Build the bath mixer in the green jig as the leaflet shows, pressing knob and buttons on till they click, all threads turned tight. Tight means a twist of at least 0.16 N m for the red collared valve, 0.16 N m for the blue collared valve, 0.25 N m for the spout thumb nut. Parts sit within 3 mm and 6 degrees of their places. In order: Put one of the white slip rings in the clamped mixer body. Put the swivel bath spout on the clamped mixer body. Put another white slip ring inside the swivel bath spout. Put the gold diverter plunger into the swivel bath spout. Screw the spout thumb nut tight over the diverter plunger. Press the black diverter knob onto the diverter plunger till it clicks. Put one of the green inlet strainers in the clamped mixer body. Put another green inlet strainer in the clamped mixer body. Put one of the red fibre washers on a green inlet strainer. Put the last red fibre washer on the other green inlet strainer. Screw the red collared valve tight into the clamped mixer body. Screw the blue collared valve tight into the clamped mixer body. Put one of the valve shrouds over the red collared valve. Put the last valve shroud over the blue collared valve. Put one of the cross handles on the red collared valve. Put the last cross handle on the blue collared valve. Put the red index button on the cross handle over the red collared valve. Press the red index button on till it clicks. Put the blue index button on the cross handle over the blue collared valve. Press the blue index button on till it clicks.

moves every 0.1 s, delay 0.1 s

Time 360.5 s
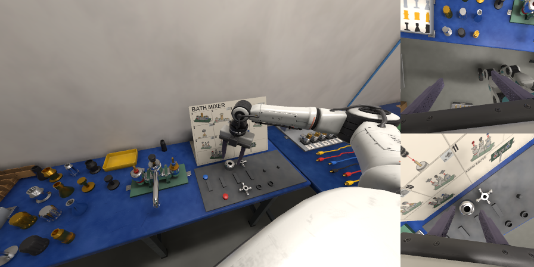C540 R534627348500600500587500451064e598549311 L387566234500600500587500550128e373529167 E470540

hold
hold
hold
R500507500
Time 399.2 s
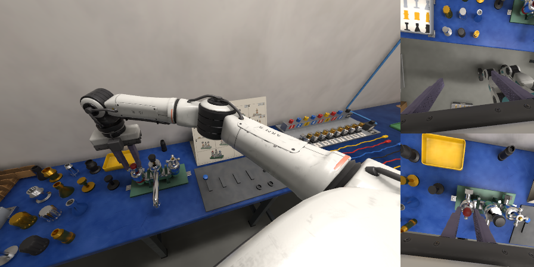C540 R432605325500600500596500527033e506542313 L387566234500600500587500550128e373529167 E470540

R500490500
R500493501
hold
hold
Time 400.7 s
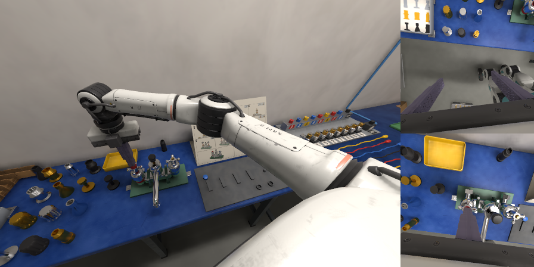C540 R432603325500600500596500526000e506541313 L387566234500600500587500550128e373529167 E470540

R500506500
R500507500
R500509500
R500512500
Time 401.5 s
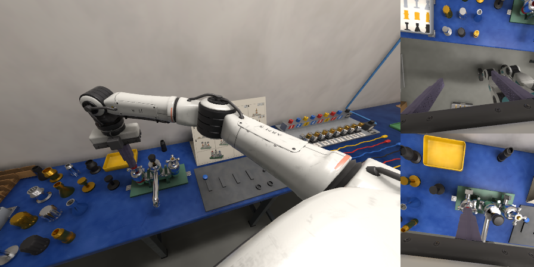C540 R432605326499600501596500526000e506542313 L387566234500600500587500550128e372529168 E470540

R500514500
R500509499
R500503499
R500496499
R500493499
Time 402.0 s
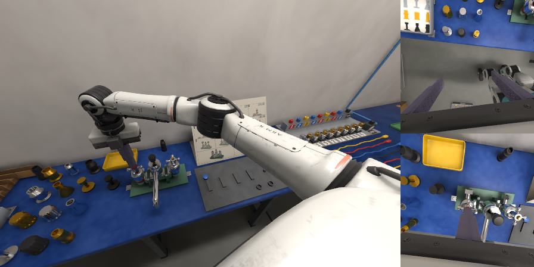C540 R432604325500600500596500527000e506541313 L387566234500600500587500550128e373529167 E470540

R500493500
hold
hold
hold
R501491500500500500538
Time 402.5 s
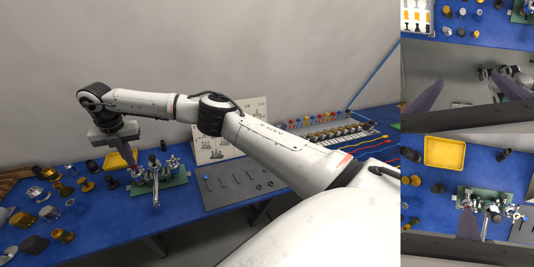C540 R432602325500600500596500527000e506540313 L387566234500600500587500550128e373529167 E470540

R503480500
R510475501
R518475502
R528481503500499500500
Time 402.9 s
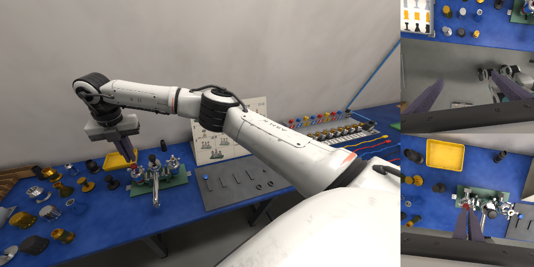C540 R435594325500600500596500526027e511536316 L387566234500600500587500550128e373529167 E470540

R537489504500497500500
R545497505500496500500
R551504505499496499500
R554508505499496499500
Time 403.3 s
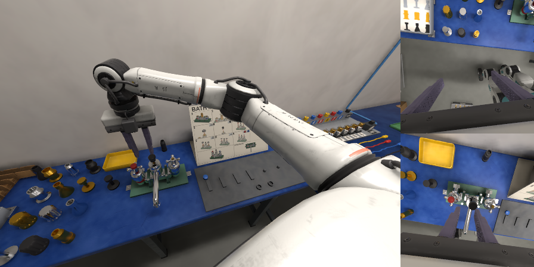C540 R453590327499600501595501531038e530537324 L388566234500600500587500550128e373529167 E470540

R553510505499495499500
R553510505499495499500
R552511505499496499500
R548513505500496499500
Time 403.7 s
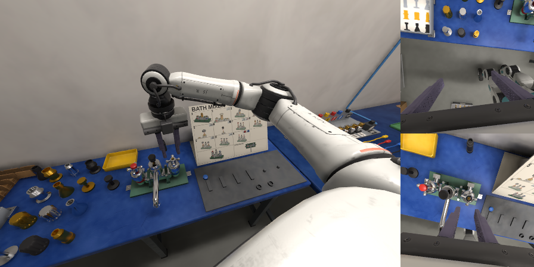C540 R476594329499600500593500537038e553541327 L387566234500600500587500550128e373529167 E470540

R542516505500496499500
R537522504499497499500
R532527503499498500500
R526532503
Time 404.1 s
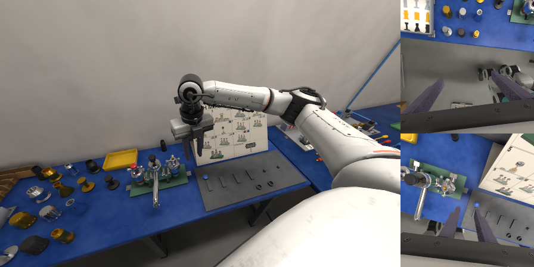C540 R494602331500600500591500542038e571545325 L387566234500600500587500550128e373529167 E470540

R520536503
R514538501500499499500
R509537501
R505532501
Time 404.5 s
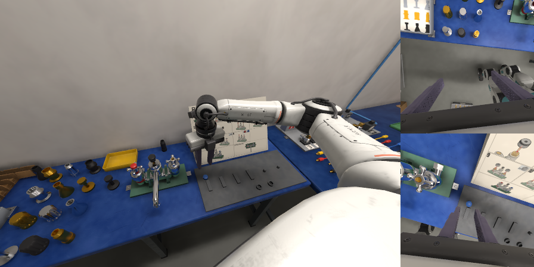C540 R502618332500600500590500543038e577551322 L387566234500600500587500550128e373529167 E470540

R502526500
R500518500
R500512500
R500506500
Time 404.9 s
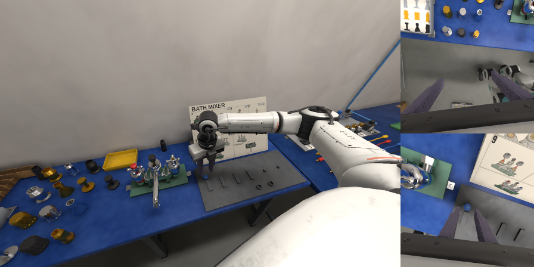C540 R503628332500600500590500543038e577554321 L387566234500600500587500550128e373529167 E470540

hold
hold
R500506500
R500514500
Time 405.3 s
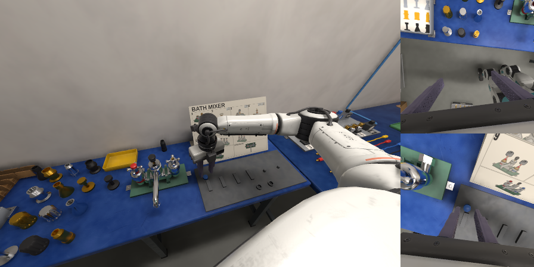C540 R503629332500600500590500543038e577555321 L387566234500600500587500550128e373529167 E470540

R500517500
R500516500
R499513500
R500509500
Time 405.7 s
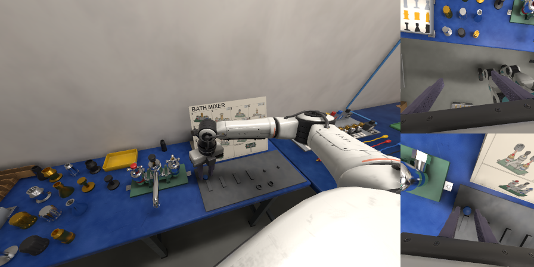C540 R503636332500600500590500543038e576557320 L387566234500600500587500550128e373529167 E470540

R500504500
hold
hold
R500500500500500500462
hold
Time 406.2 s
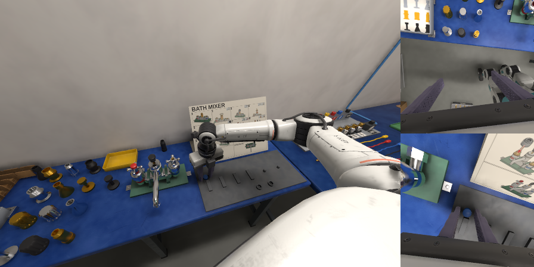C540 R503638332500600500590500543038e576558320 L387566234500600500587500550128e373529167 E470540

hold
hold
hold
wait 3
R500490500
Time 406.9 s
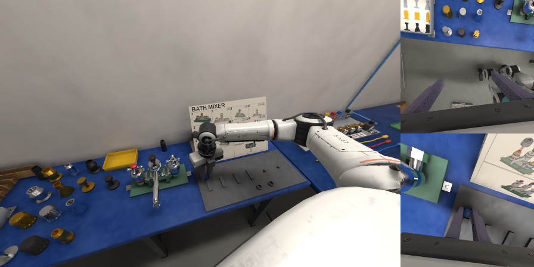C540 R503638332500600500590500543022e576558320 L387566234500600500587500550128e373529167 E470540

R499480500
R499471500
R498465500
R493461500
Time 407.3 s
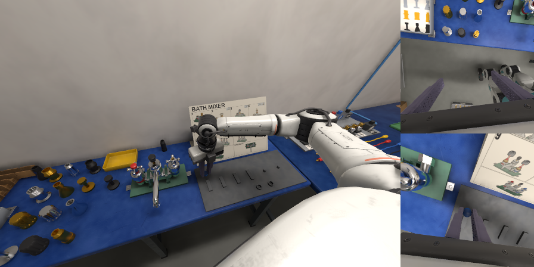C540 R502626332500600500590500543022e577554321 L387566234500600500587500550128e373529167 E470540

R486460501
R476462502
R469465502
R463470502
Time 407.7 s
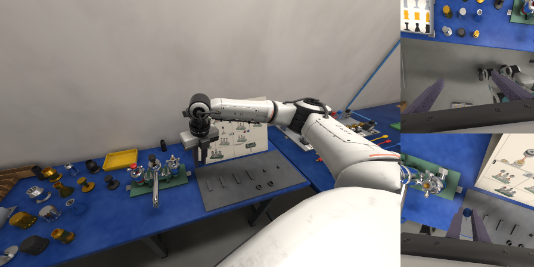C540 R493609333500600500590500543022e567548325 L387566234500600500587500550128e373529167 E470540

R461475503
R462480503
R465484503
R470490502
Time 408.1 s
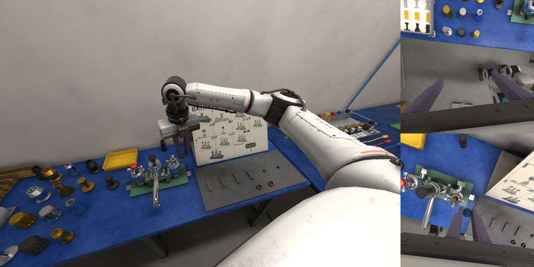C540 R476600334501600500590500543022e550544327 L388566234500600500587500550128e373529167 E470540

R476496502
R484505502
R491512501
R496513500
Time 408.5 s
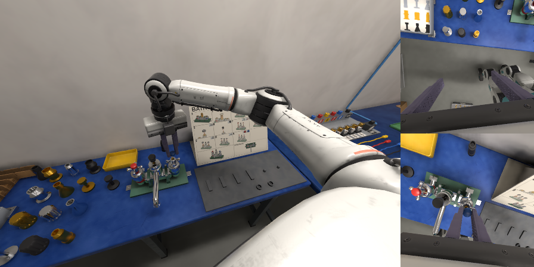C540 R469601335500600500590500543022e542544327 L388566234500600500587500550128e373529167 E470540

R499510500
R500506500
hold
hold
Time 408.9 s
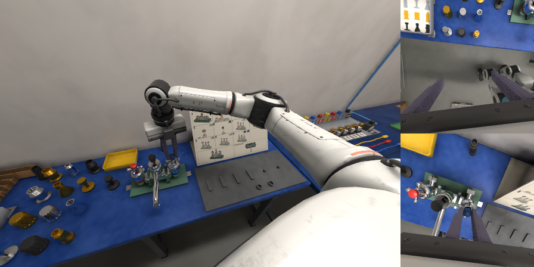C540 R468604335500600500590500543022e542546326 L387566234500600500587500550128e373529167 E470540

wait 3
R500502500
R500504500
R500505500
R500505500
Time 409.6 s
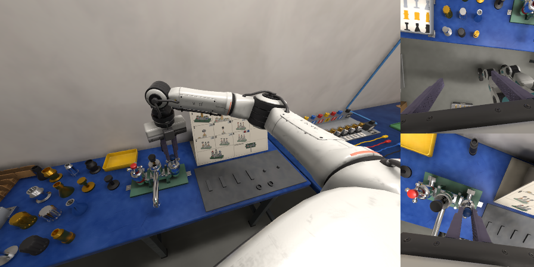C540 R468605335500600500590500543022e542546326 L387566234500600500587500550128e373529167 E470540

R501504500
hold
R500500500
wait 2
R500500500500500500511
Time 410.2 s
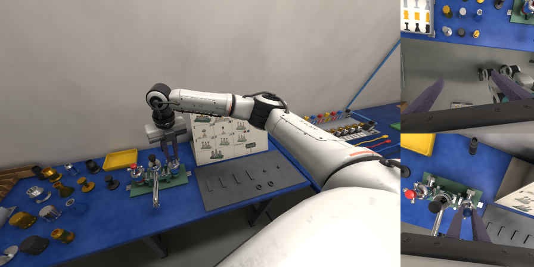C540 R468606335500600500590500543022e543547326 L387566234500600500587500550128e373529167 E470540

hold
hold
hold
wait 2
R500497500
